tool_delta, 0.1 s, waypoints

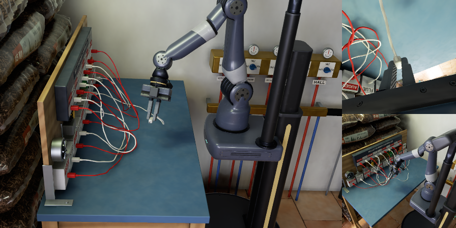R -26 754 1379, -14 87 -48, 96 0 -27, 13. Base. Camera 900, 3 47 88, 100 -6 0

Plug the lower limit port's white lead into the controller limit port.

R537467437511501520487 B500500500
